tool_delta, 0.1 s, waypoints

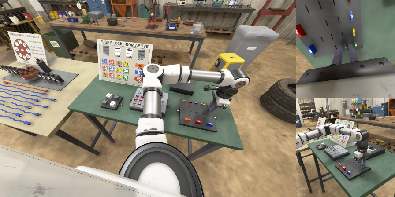R 381 495 338, 0 100 1, 24 -1 97, 20. Base. Camera 541, 0 77 64, 100 0 0

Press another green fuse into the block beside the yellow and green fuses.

R500500514500500500500 B500500500
